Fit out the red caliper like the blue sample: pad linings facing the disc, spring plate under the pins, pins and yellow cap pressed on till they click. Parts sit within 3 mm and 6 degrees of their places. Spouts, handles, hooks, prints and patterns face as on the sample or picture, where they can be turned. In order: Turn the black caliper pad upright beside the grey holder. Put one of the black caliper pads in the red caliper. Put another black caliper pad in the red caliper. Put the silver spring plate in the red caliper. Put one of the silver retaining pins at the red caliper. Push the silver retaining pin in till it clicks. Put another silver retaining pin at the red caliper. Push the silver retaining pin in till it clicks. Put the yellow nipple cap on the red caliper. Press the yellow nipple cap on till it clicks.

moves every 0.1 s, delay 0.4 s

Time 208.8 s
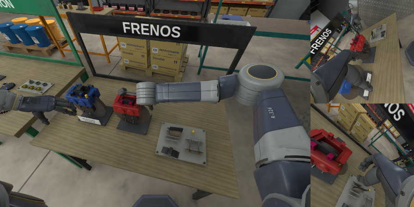C549 R500625351502600504520495598018t515531624i523564626m506564625r490540566l479539560e571559313 L398618330513598511408516466096t515512623i521394624m504394625r487393622l472396602e384598250 E500549

R536537493499498501500e528513483
R531538493499498501500e522517484
R522535495499498500500e513517489
R512528497e504514495
R505518498
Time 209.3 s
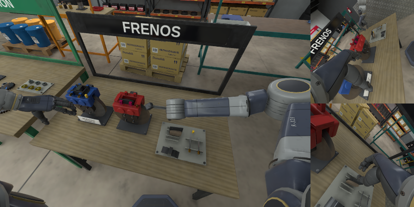C549 R522642347501600502516498599018t515531624i523564626m506564625r490540566l479539560e591565305 L398618330513598511408516466096t515512623i521394624m504394625r487393622l472396602e384598250 E500549

R502507499
hold
hold
hold
hold
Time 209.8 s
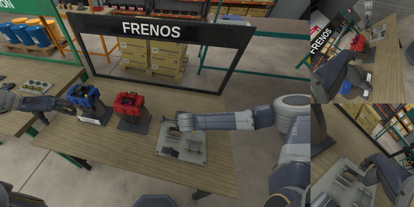C549 R532659345500600500513500599018t515531624i523564626m506564625r490540566l479539560e597573300 L398618330513598511408516466096t515512623i521394624m504394625r487393622l472396602e384598250 E500549

R500505499
R500511499
R501514499
R501513499t500501500i501497499m500498500
R501509499t500504499i500497499m500499500r500500499
R501506499t500501500i500498500m500498500r499500500
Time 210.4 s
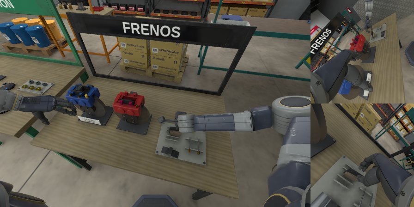C549 R532661345500600500514500599018t515531624i523564626m506564625r490540566l479539560e597574300 L398618330513598511408516466096t515512623i521394624m504394625r487393622l472396602e384598250 E500549

Rt500504499i500498500r500500499l500500499
Rt501509497i499495498m500496498r500500497l500500498
Rt500500501i500499500m500499500r500501500l501500500
Rt500503500i500499500m500498500r500501500l500500499
Rt499498502i501499501m500498501r500500502l500500501
